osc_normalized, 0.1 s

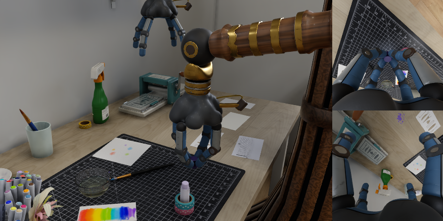R 520 -8 1038, 0 0 -100, 0 100 0, 195, tips 0 -110 179, 109 0 179, 0 109 179, -109 0 179. L 186 354 845, 0 0 -100, -99 16 0, 14, tips 0 16 179, 16 -1 178, -1 -18 179, -18 0 179. Camera -100 965 1251, 48 -79 -38, -85 -52 1

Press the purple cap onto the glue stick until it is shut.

[0.000, 0.002, 0.000, 0.000, 0.000, 0.000, -1.00, 0.000, 0.000, 0.000, 0.000, 0.000, 0.000, 0.000, 0.000, 0.000, 0.000, 0.000, 0.000, -0.031, 0.137, 0.062, 0.000, 0.000, 0.000, 1.00, 0.000, 0.007, 0.003, 0.009, 0.008, 0.009, 0.002, -0.006, 0.003, 0.000, 0.000, 0.000]
